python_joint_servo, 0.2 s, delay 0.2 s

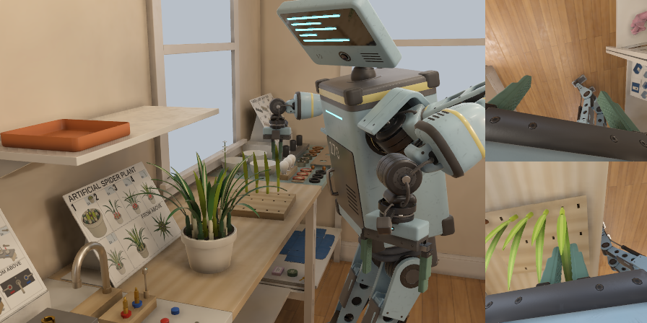R joints 108 121 -99 115 -90 88 102, 179 -597 208, 2 8 -100, -95 31 0, 15. L joints 55 133 -73 136 98 -57 45, 137 524 227, -1 2 -100, 63 -78 -2, 110. Torso joints 504. Base. Camera 517 1375 686, -9 -97 -24, -99 10 -2
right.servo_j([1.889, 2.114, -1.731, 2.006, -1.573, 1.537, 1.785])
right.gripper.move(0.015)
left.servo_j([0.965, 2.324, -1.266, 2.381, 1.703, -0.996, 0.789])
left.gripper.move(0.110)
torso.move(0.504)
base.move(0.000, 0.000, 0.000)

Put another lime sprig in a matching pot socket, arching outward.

right.servo_j([1.905, 2.103, -1.668, 2.091, -1.541, 1.626, 1.707])
right.gripper.move(0.009)
left.servo_j([0.961, 2.318, -1.267, 2.379, 1.699, -0.997, 0.793])
torso.move(0.505)
